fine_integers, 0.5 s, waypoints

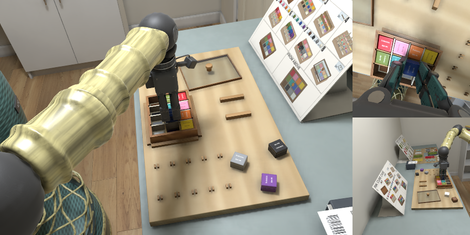R 618 -237 82, 0 1 -100, -17 -98 -1, 32. Camera 499 -866 691, 15 69 -71, 95 -30 -10
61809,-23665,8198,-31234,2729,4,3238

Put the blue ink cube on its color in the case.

61770,-23670,7252,-31235,2732,-6,4769
